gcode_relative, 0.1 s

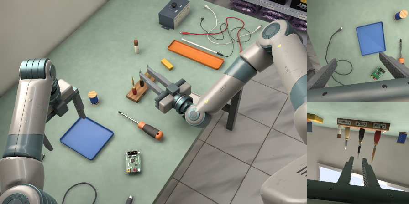R 711 -376 114, 98 -19 -1, 19 98 0, 25. L 734 -18 177, 0 0 -100, 0 -100 0, 128. Camera 133 236 1056, 41 -45 -80, -79 -61 -6

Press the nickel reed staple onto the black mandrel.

T1 G91 G1 X-8.9 Y1.3 Z9.3
